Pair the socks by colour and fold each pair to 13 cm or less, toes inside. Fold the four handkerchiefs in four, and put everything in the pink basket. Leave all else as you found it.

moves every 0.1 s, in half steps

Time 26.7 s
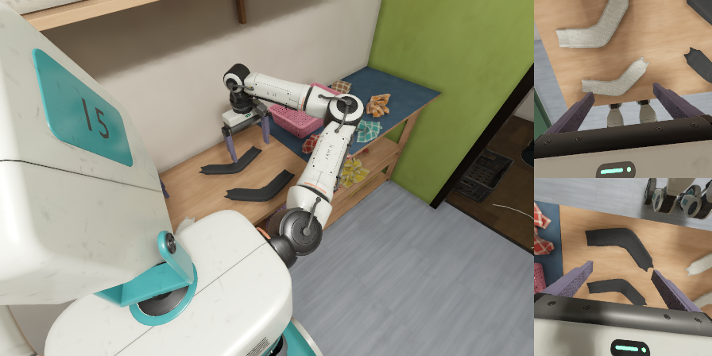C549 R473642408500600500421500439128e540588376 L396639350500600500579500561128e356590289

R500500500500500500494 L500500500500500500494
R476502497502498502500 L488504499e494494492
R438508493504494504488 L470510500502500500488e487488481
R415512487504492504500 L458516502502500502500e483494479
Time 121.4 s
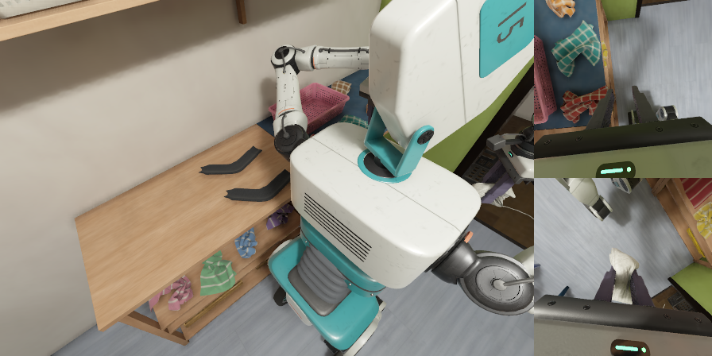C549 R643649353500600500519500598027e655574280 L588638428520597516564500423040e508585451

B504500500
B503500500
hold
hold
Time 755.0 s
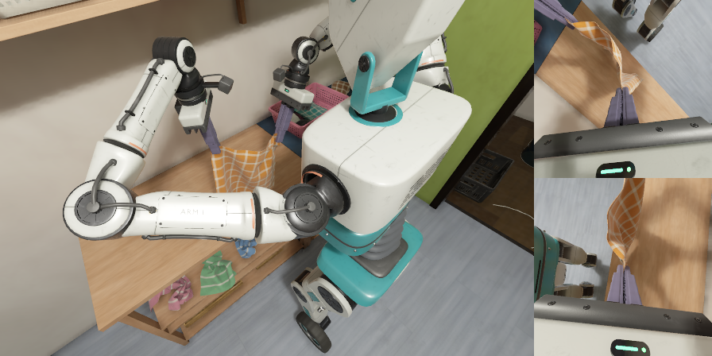C549 R497624401468592476438499578002e584531435 L455608373504599510504510401002e434569299

R504484506509502486500 L487516483496468498500
R502484504509502486500 L489516483496470498500
R502486504511500487500e481496485 L491514485496470496500
R502488504511500487500e481500489 L491514487496470496500e503500486
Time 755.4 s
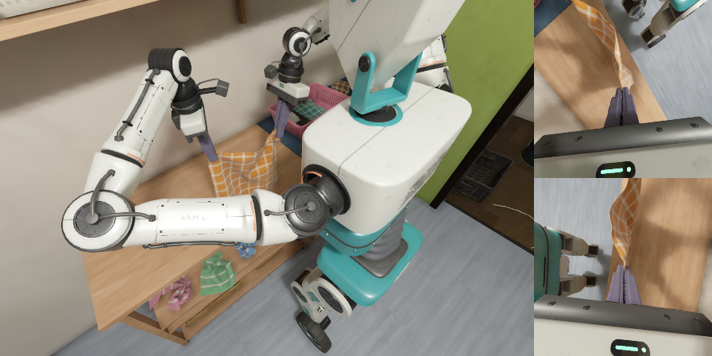C549 R498621402478596483438500579002e581529431 L452612369504600508528507404002e434571295

R502488504509500488500e481498487 L491512487496474498500
R502488502509500490500 L493510488496480498500
R500490500509500490500 L495510490496482498500
R500490500507502490500 L494510492496480498500
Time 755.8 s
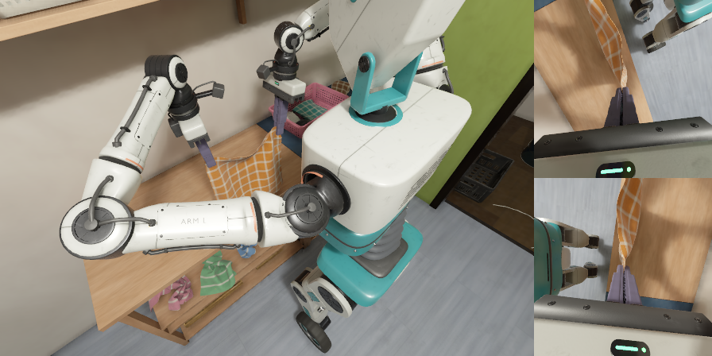C549 R498618403486598489438500579002e577528427 L451614367505600506544503410002e434571293

R500492500507500490500 L494508492498480498500
R500492502509500490500 L494508492498480498500
R500494502509500490500 L494508492496480498500
R500494500507500490500 L496506494496482498500
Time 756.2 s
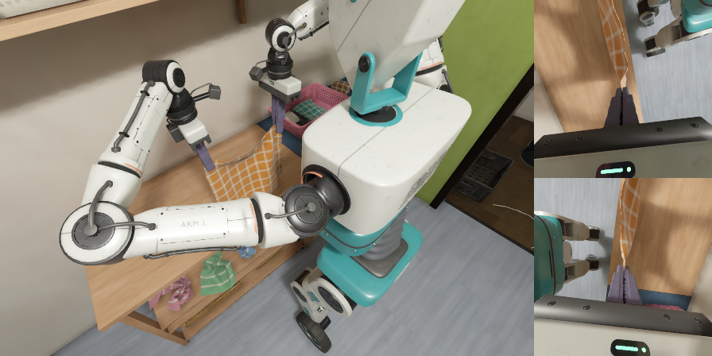C549 R498617403493600495439500579002e572527423 L450616365506600505557501418002e434573292

L498502498498490500500
hold
L500500500
hold
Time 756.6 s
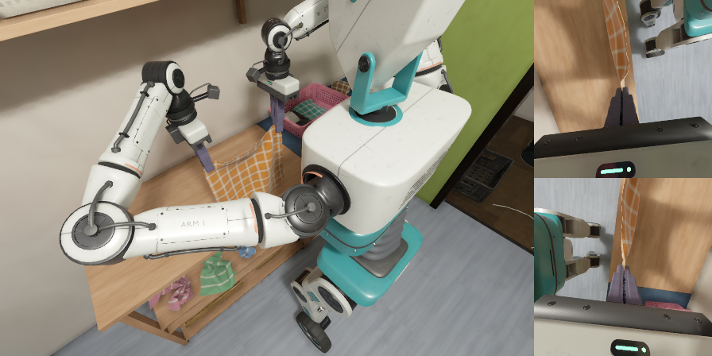C549 R498616403496600496439500579002e571527422 L449616365505600504561500421002e434573292

hold
hold
hold
hold
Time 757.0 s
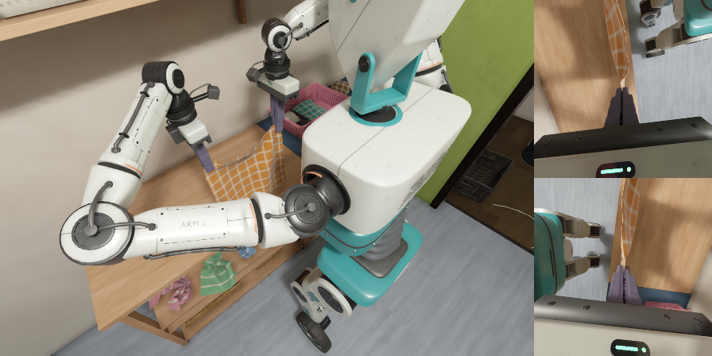C549 R498616403496600496439500579002e571527422 L449616365505600504561500421002e434573291

hold
hold
hold
hold
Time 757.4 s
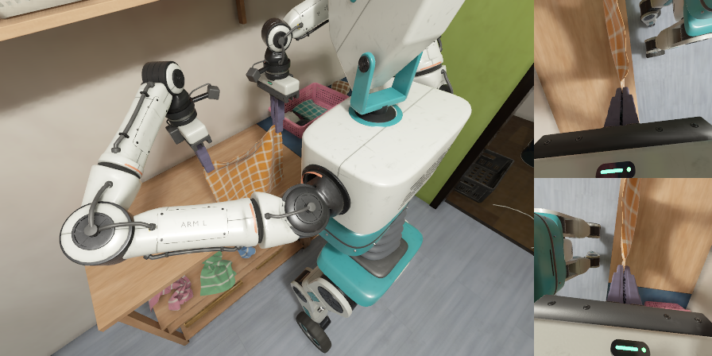C549 R498616403496600496439500579002e571527422 L449616365505600504561500421002e434573291

hold
hold
hold
hold
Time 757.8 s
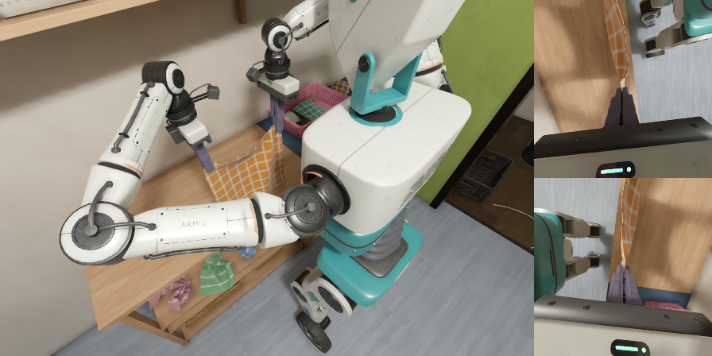C549 R498616403496600496439500579002e571527422 L449616365505600504561500421002e434573291

hold
hold
R498510508 L494510504500498500500
R493522516 L487520509
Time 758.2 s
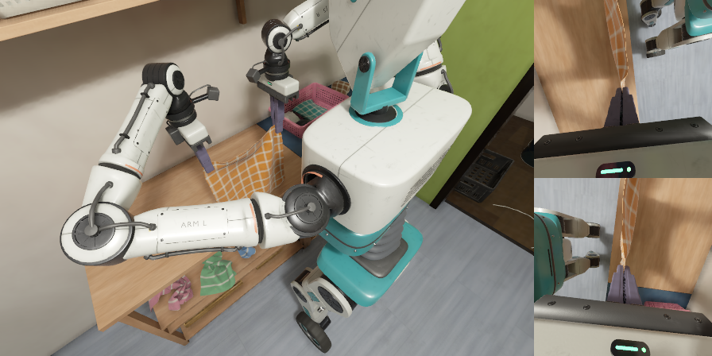C549 R498618404496600496439500579002e571527422 L448618365505600504561500421002e434573292

R491526520 L483524513
R489524519 L483524515500500502500
R487522519502500500500 L483524517
R485522523 L481522521500500502500
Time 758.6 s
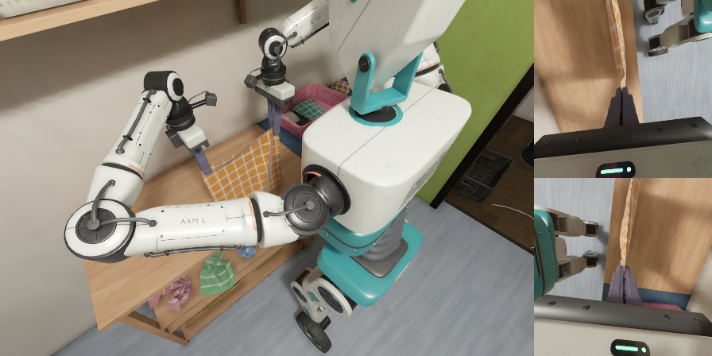C549 R495623408496600497439500579002e568530425 L445623369505600504561500421002e433575294

R481522525 L479522523500500502500
R479524527502500502500 L479522527502500502500
R478522529e484510503 L478522529502500502500
R476520531502500502500 L476522531504500502500
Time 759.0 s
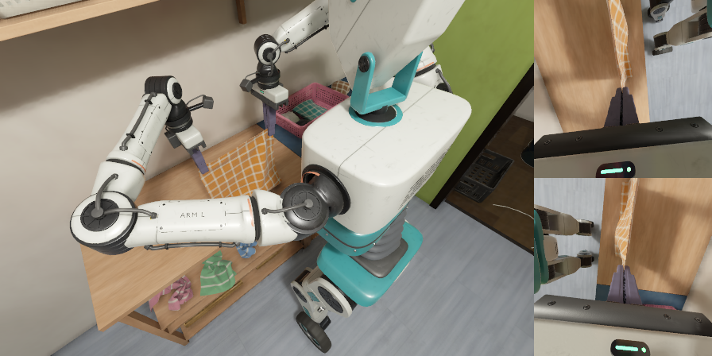C549 R491628414495600498439499579002e564533427 L440628375503600504561501421002e432576298

R474522533504500502500 L474522533504500502500e497498520
R474526533504500502500 L472524535504498504500
R472526535504500504500 L474526535504498504500
R472528537506502506500e483526517 L472530535506500504500
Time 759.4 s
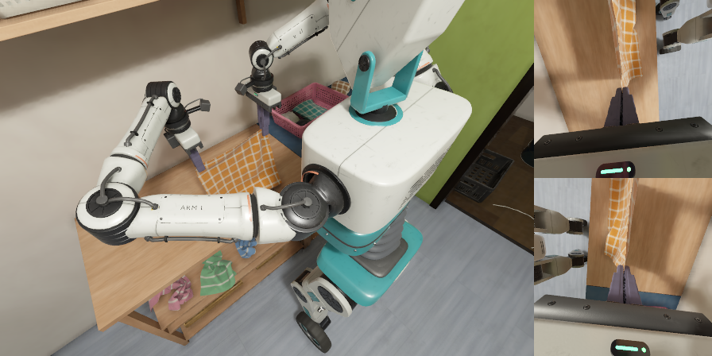C549 R485634422493600501439495579002e559537429 L434634382501600507562505421002e431576303

R470532538508502506500e483532521 L470532538508500506500
R468534538508500506500e483536525 L470534540508500506500
R470536540506500506500e483538527 L470534540508500504500
R470536540506500506500e483538527 L470536538508498504500
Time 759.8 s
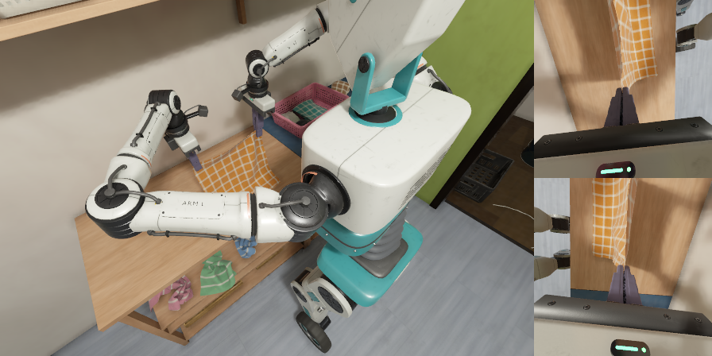C549 R479640430490599505439490579002e555545434 L428640390498599512561510422002e431579307

R472536539508500504500e483538523 L470536536508498506500
R472534535508500504500e481534515 L470536536506500506500
R472534533508502506500e485532513 L472534535506500506500
R474534533508502506500e487534515 L474532533508500506500
